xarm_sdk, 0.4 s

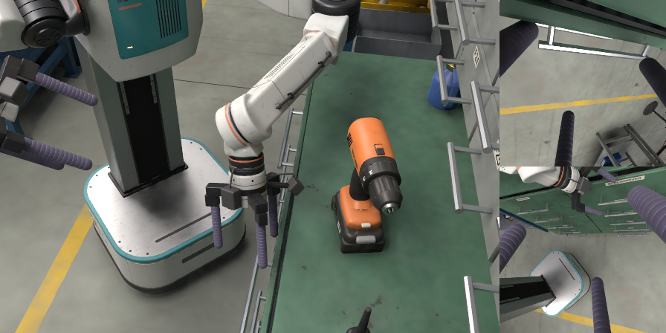R 583 -332 418, 26 73 -63, 96 -15 23, 116. L 701 -102 120, 37 -18 -91, 88 -24 41, 116. Camera 1169 -429 919, -58 40 -71, 56 83 0
right.set_servo_cartesian([582.7, -331.8, 418.2, 160.4, -47.9, 95.7])
right.set_gripper_position(850)
left.set_servo_cartesian([700.6, -101.6, 120.3, 155.9, 4.0, 72.8])
left.set_gripper_position(849)

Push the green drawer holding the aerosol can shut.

right.set_servo_cartesian([582.5, -332.1, 418.2, 160.3, -47.8, 95.7])
left.set_servo_cartesian([707.1, -94.8, 121.1, 155.8, 3.5, 72.8])
